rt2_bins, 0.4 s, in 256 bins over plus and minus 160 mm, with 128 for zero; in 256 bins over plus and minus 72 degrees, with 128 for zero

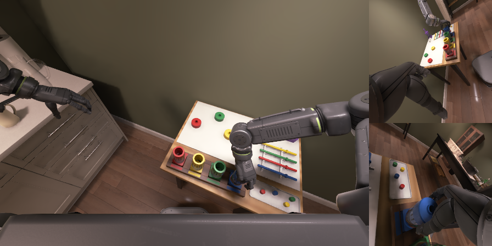R 279 -231 971, 1 1 -100, -94 -35 -1, 66, tips 13 0 104, 20 79 105, 5 79 105, -8 34 55, -18 32 50. L 437 391 1168, 0 1 -100, -26 97 1, 81, tips 13 10 103, 18 -89 104, 3 -90 105, -11 -90 102, -24 -88 86. Base. Head 0 55. Camera 125 1 1558, 57 0 -82, 0 -100 0

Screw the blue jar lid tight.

0 129 128 128 128 128 127 99 128 137 128 128 119 128 128 119 128 128 128 128 128 128 128 128 128 128 128 128 128 0 128 128 128 128 128 128 128 128 128 128 128 128 128 128 128 128 128 128 128 128
